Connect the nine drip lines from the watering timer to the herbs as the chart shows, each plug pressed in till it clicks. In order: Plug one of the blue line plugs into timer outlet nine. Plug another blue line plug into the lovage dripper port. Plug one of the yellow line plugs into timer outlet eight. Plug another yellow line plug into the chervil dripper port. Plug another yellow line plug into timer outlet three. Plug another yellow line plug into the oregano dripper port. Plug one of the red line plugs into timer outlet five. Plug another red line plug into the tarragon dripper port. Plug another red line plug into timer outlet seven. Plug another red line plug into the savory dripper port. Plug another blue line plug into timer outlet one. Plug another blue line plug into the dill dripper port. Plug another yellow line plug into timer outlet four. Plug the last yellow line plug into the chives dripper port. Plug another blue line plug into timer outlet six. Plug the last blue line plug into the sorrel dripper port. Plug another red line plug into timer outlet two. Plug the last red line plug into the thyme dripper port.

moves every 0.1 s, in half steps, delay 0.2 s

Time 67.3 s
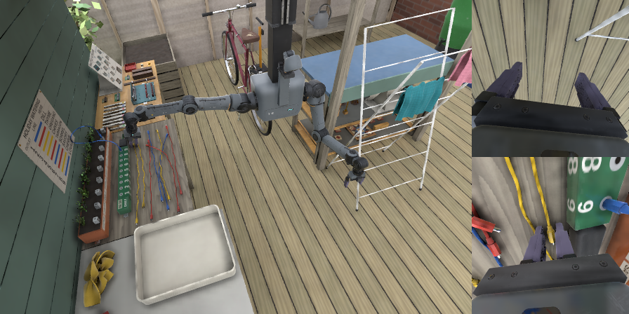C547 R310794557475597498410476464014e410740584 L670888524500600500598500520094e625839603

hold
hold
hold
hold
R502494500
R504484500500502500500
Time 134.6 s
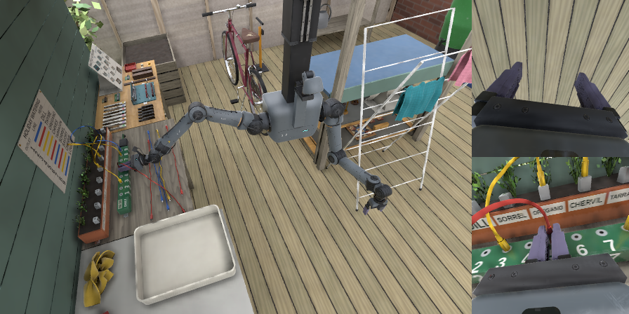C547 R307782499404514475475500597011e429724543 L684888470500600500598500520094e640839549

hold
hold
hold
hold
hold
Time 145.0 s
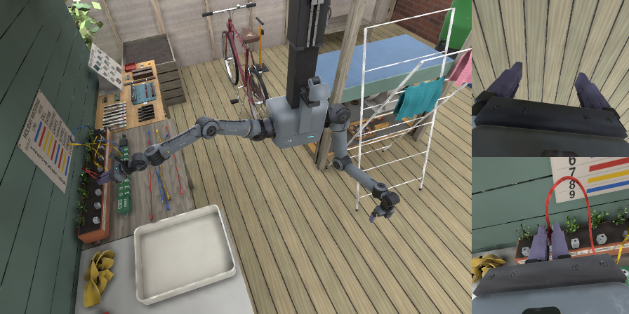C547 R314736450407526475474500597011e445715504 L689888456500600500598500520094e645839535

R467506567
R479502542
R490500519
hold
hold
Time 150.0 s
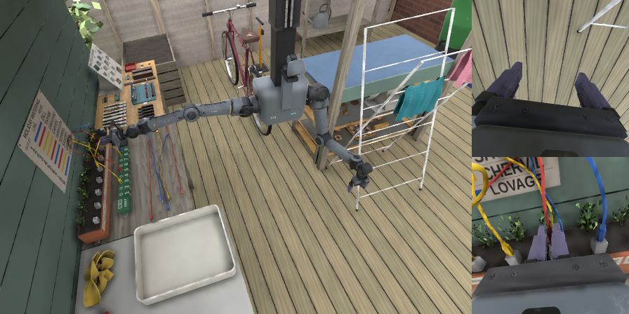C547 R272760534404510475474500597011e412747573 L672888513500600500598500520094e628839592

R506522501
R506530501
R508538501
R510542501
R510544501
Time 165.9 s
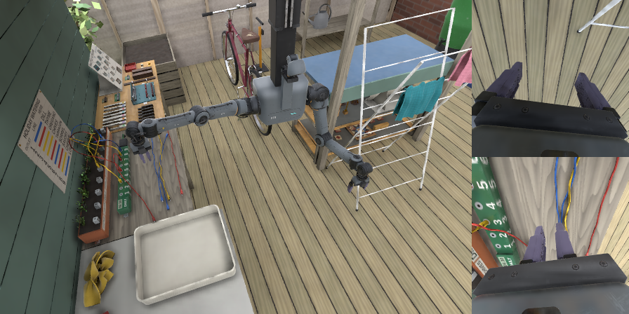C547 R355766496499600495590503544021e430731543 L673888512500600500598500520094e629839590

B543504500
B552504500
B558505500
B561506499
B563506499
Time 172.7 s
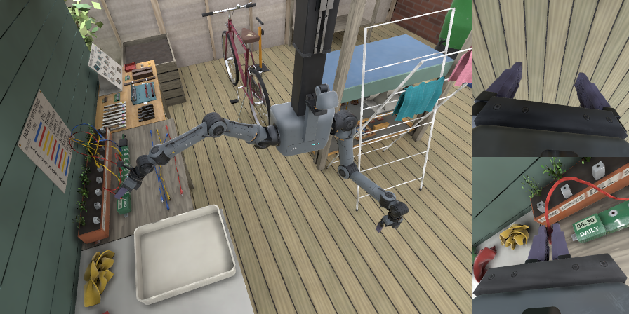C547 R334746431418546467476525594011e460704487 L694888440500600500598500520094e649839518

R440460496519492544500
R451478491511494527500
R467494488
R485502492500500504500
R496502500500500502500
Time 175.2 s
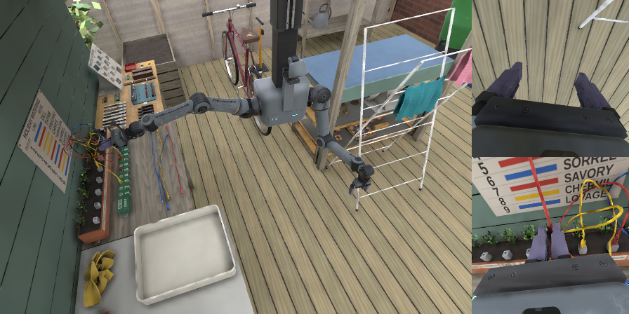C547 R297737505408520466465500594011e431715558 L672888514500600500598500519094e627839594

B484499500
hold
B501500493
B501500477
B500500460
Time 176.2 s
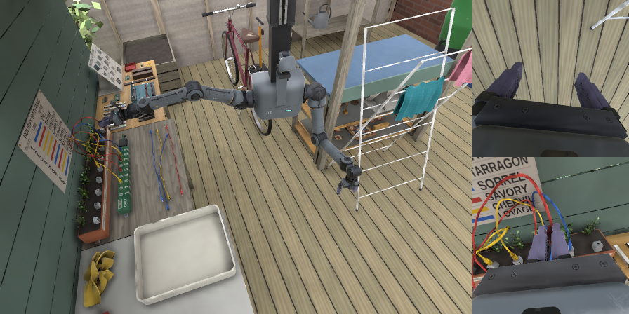C547 R278736560404520482482500598011e420715588 L649888505500600500600500502094e620839589

hold
hold
hold
hold
hold
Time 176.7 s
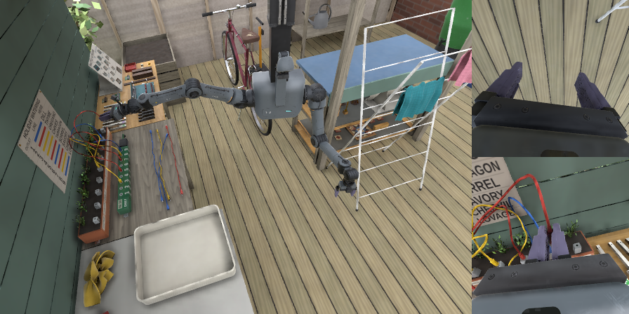C547 R278737562403520483483500599011e420715589 L649888504500600500600500501094e619839589

hold
hold
hold
R498502502
R491510509500500504500
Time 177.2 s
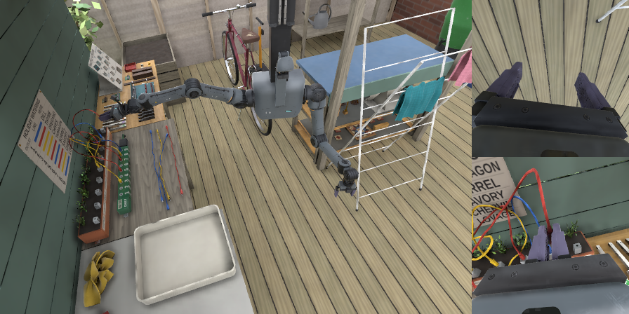C547 R278737562403520483483500599011e420715589 L649888503500600500600500501094e619839589

R480522522499500508500
R464542540499500512500
R450556553496500516500
R444564550496500518500
R446564536499498514500
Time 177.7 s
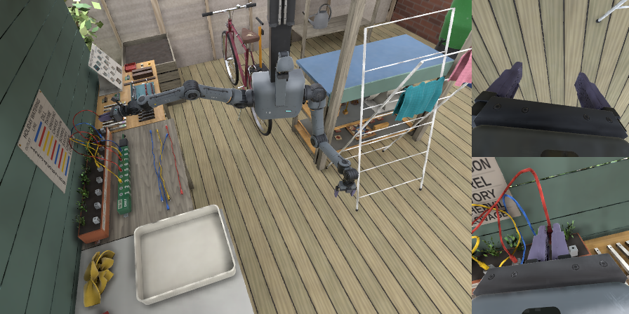C547 R270745570402512483483500599011e413725593 L649888503500600500600500501094e619839589

R460556518499498508500
R475542505500500504500
R488524503
R493514505
hold
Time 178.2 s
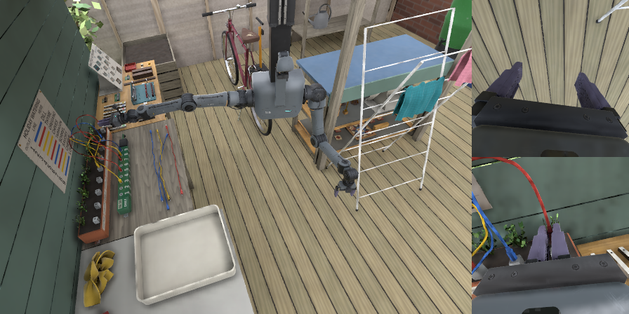C547 R261759575402505483483500599011e404752599 L649888503500600500600500501094e619839589

hold
hold
hold
hold
hold
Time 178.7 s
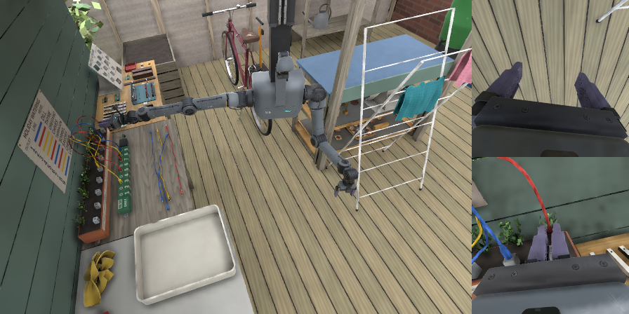C547 R261759576402505483483500598011e404755600 L648888503500600500600500501094e619839589

R500504500
R500508498
R500510498
R500508498
R502514500
R504522502500500500500
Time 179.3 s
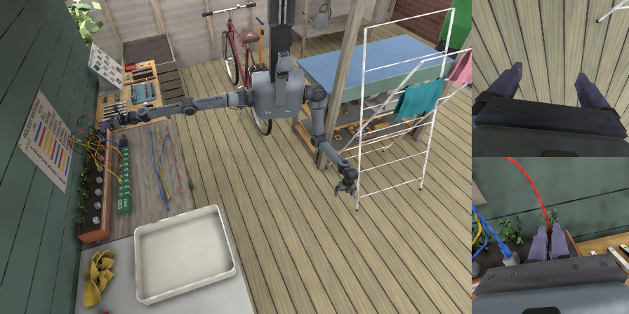C547 R260761575402504483483500599011e404755600 L648888503500600500600500501094e619839589

R504528502
R506536503
R508538503
R508534503
R508536503
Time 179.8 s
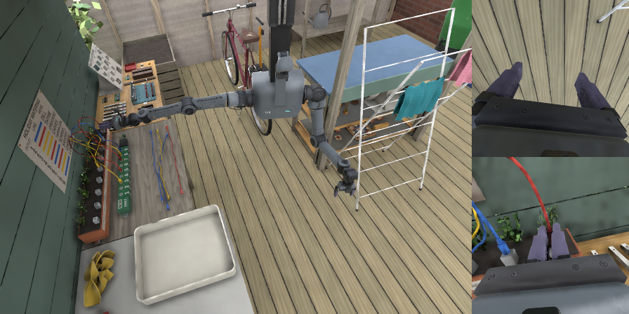C547 R261763575401501483483499599011e404752599 L647888503500600500600500501094e619839589

hold
hold
hold
R506522503501500494500
R504516498500500496500
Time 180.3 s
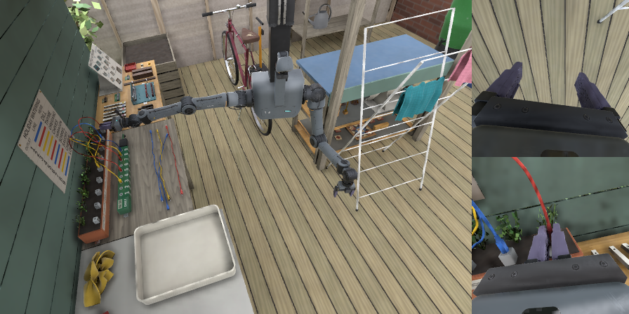C547 R261764575401500483483499599011e405752598 L647888504500600500600500501094e619839589

R500508498500500500510
R500504500
R500502500
hold
hold
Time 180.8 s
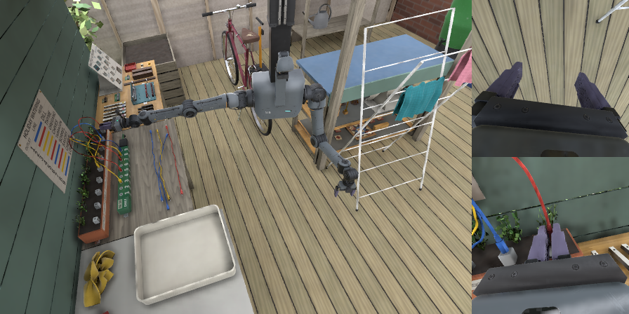C547 R261764575401500483483499599014e404759600 L649888503500600500600500501094e619839589

hold
hold
hold
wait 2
R503504494
R505504490500498500500
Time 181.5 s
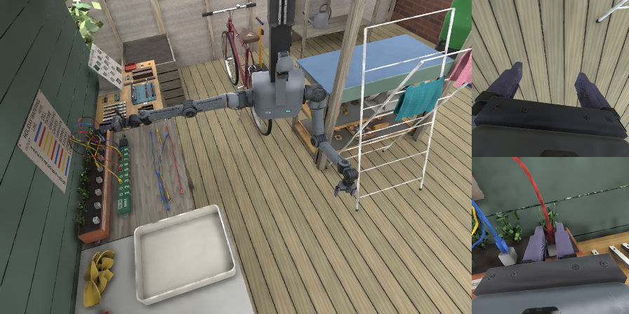C547 R261764575401500483483499599021e404759600 L648888503500600500600500501094e619839589

R509496493
R510492505500500500500e503440508
R519484506e508422515
R535476508e519396510
R547460511498502498500e528386505
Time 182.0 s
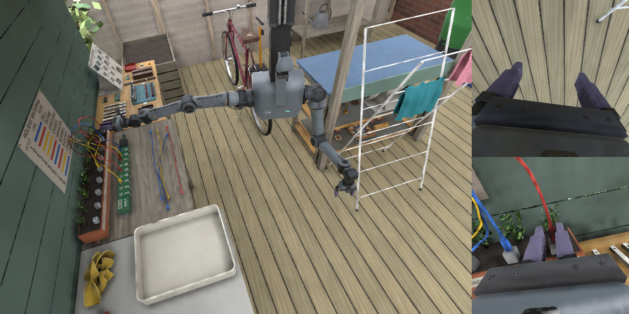C547 R265762575402500482482499598021e405745600 L648888503500600500600500501094e619839589

R556454506491504489500
R567454497482506478500
R572470484470510461500
R571494471459512447500
R572506461454514441500
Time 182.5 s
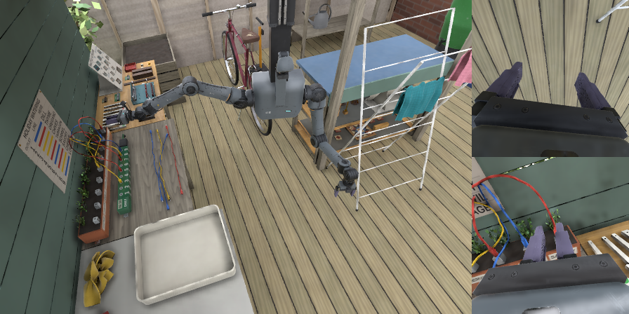C547 R282752574403519487490519598021e417714603 L648888503500600500600500501094e619839589

R575512458452516437500
R575514454451516434500e518474518
R578516452451518434500
R577520454456524437500
R579530456465532436500
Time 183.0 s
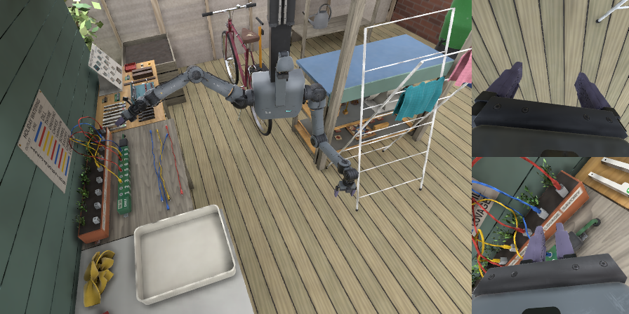C547 R301755565422560482523554581021e423704610 L648888503500600500600500501094e619839589

R581542456473540435500
R581548456481546436500
R583552459485550434500
R583552459485550434500
R579546458484546438500
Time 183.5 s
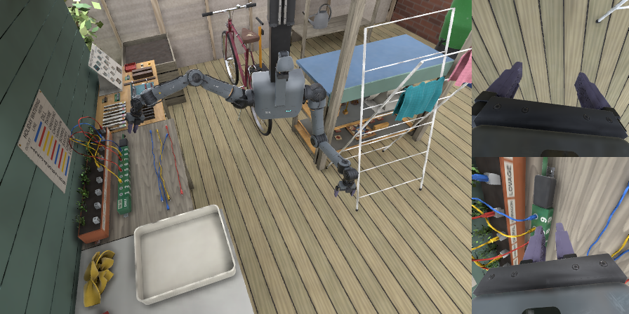C547 R325767553467594487583535543021e421709598 L648888503500600500600500501094e619839589

R572542463488542444500e487544454
R553532471491532457500e491532473
R534520482493522471500e492524485
R519510490496512485500
R506504497499504494500
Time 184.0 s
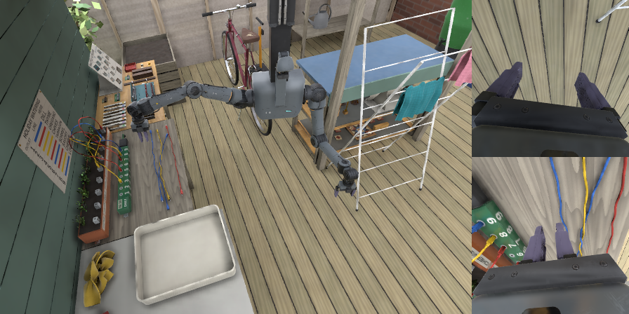C547 R339775546500599483599503515021e418718588 L649888503500600500600500501094e619839589

R502502498
hold
hold
hold
B500500504
B500500517
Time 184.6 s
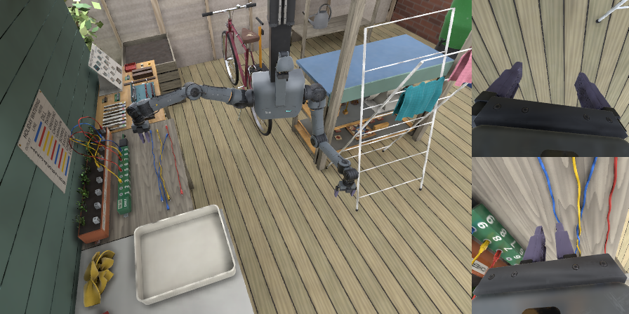C547 R340776546502598483599500513021e418719588 L649888503500600500600500501094e619839589

B500500535
B500500548
B500500551
B500500544
B500500529
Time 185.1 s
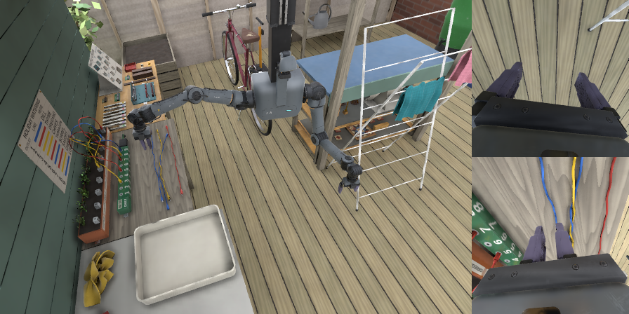C547 R352776518505598483596500526021e424719570 L664888518500600500599500515094e624839599

B502500511
B509501501
B521502498
B535503499
B546504500
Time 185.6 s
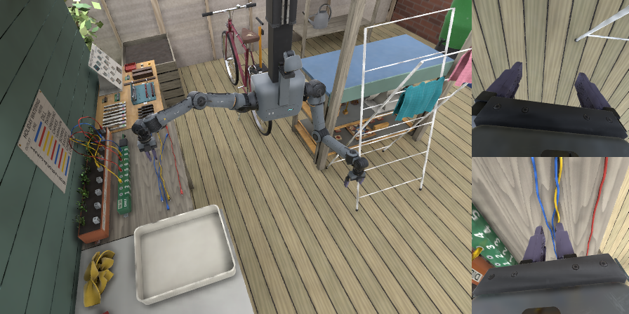C547 R358776507505599484595500531021e429719560 L670888523500600500598500520094e626839598

B554504501
B559505501
B561505500
B559505500
B554505500
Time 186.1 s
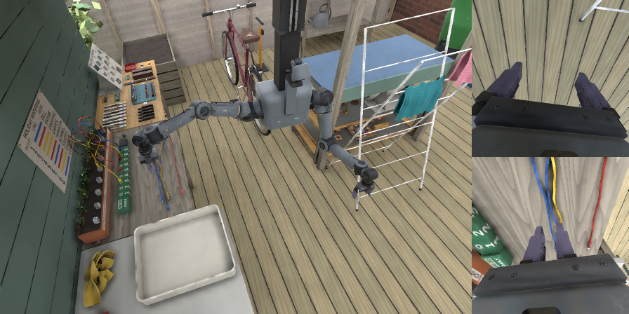C547 R368776475505598483595500531021e437719531 L679888491500600500598500520094e634839569

B546504500
B535503500
B524502500
B511501500
hold
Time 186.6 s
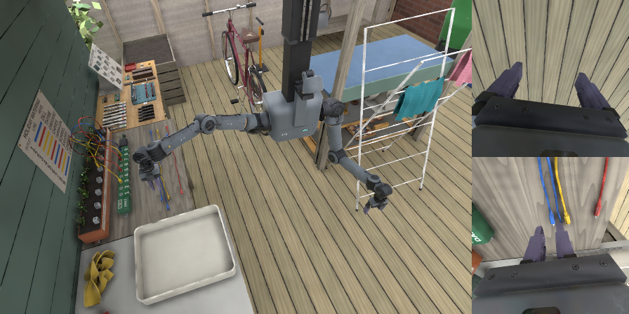C547 R374775453505598483595500531021e443719508 L686887468500600500598500520094e641839547

hold
R497510510 B501500500
R495520510
R492538515500498500500
R487552525500496500500
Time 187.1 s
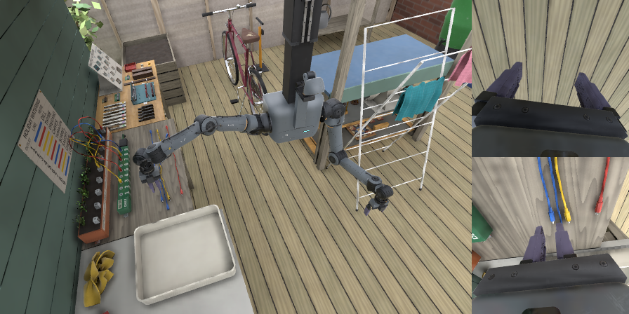C547 R374777454505598484595500531021e443719509 L686888469500600500598500520094e641839546

R486558533
R489554527500498500500
R493544513
R498532500
R500518496
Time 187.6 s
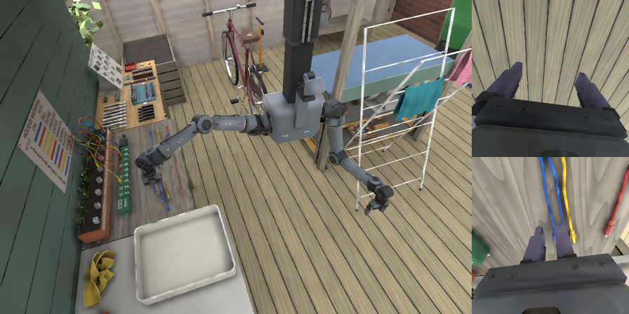C547 R371791460506598484594500534021e438722515 L686888468500600500598500520094e641839546

R500510498
R504506498
R509504495
R514504485
R519504476
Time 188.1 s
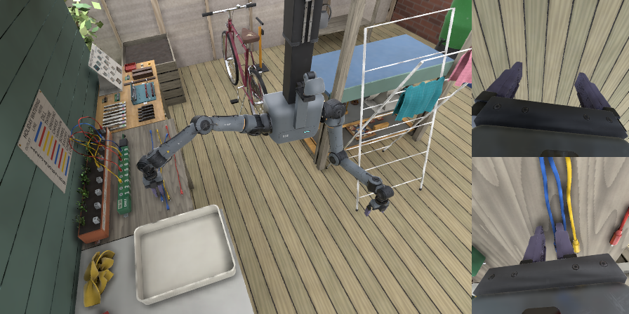C547 R371795459506598483594500534021e437723515 L686888468500600500598500520094e641839546

R519506470
R517506472
R512508477
R508508483498500500478
hold
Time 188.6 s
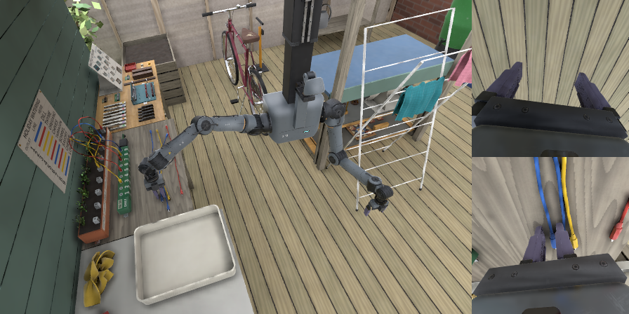C547 R374795454505599485594500533022e439723512 L685888468500600500598500520094e641839546

hold
hold
hold
hold
R502508498
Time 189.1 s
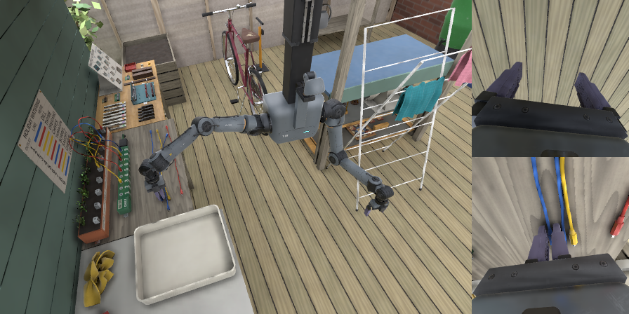C547 R375795453506599485594500534011e439723511 L686888468500600500598500520094e641839546

hold
hold
R500500500
R500490502
R495472508500496504500
R487456511501490512500
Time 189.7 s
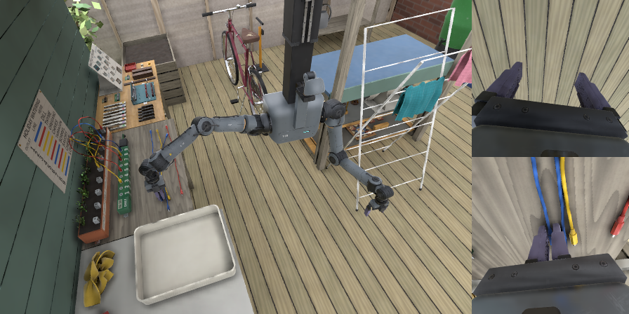C547 R375794453506599484594500534011e439723512 L686888468500600500598500520094e641839546

R475456511501478524500
R465462510500468536500
R457470509499458546500
R451476509500450554500
R449476505500448558500
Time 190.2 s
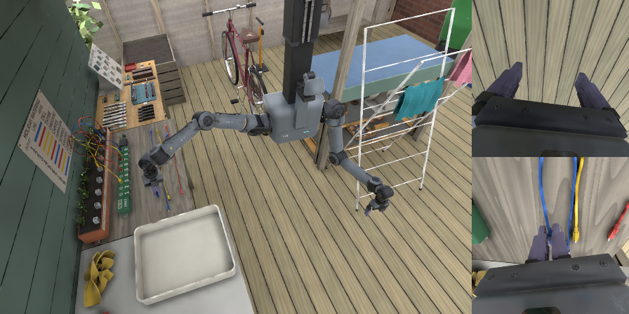C547 R369784455487598483583520552011e441713519 L686888467500600500598500520094e641839546

R451474503500448558500
R451474505504450559500
R451472505510454559500e515472530
R451472507520460560500e522474504
R453472507525466563500e521478488
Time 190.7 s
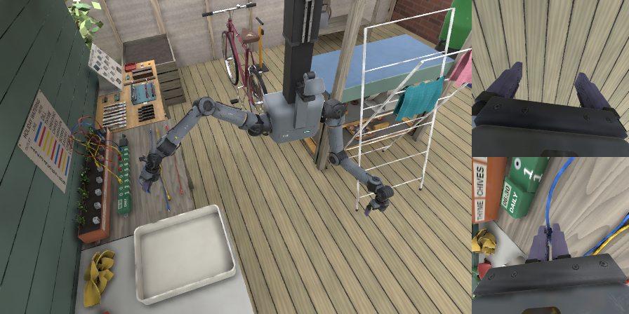C547 R355778457449580469529550582011e443705533 L686888468500600500598500520094e641839546

R453472507529468565500e520484480
R453470507529472565500e517490474
R453472507529474563500e509500469
R451474507528476561500e501510468
R441488504521480552500e483530470
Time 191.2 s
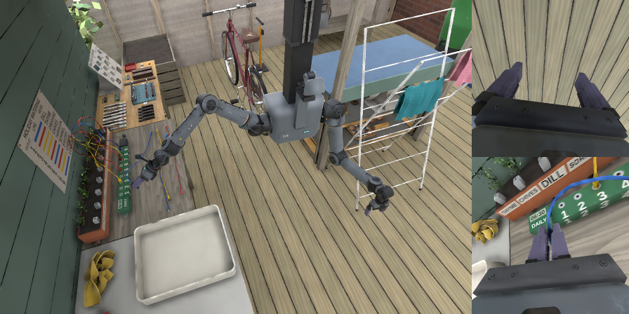C547 R342770459420548465475527593011e448701527 L686888468500600500598500520094e641839546

R432504501514486542500e467550472
R430522497505492527500e458564477
R434534493501496514500e458570483
R455536491e467558488
R475534493
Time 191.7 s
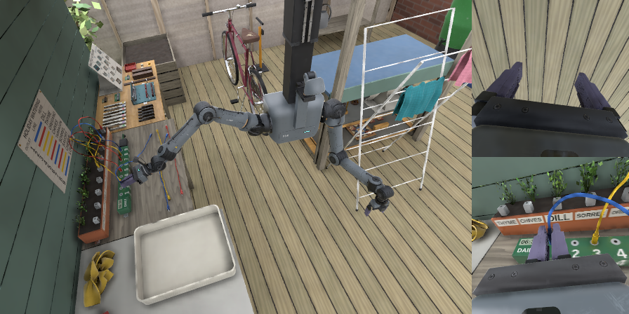C547 R324770459412520458457500590011e440715520 L686888468500600500598500520094e641839546

R488526497
R496516498
hold
R500502500
hold
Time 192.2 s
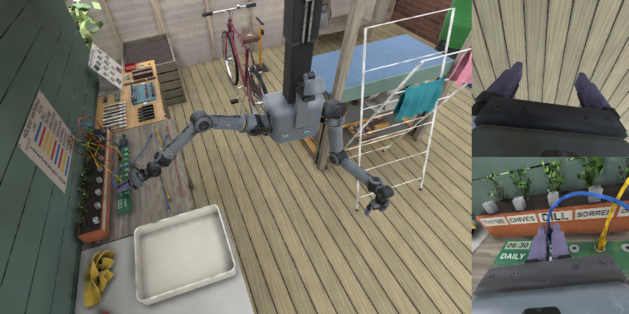C547 R319777458411519457457500590011e436721519 L686888468500600500598500520094e641839546

hold
hold
hold
hold
hold
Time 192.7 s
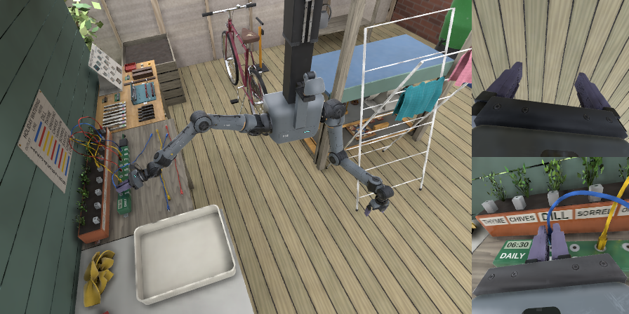C547 R319777458411519458457500590011e436721519 L686888468500600500598500520094e641839546

hold
hold
hold
hold
hold
